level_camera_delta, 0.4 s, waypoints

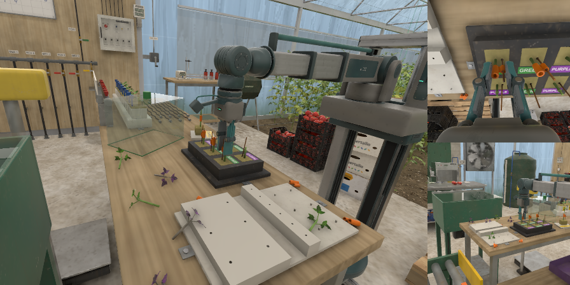R 47 226 572, 0 100 1, -48 -1 88, 22. Camera 1174, 2 35 94, 100 -7 0

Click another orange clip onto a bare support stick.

R500506500500500500491
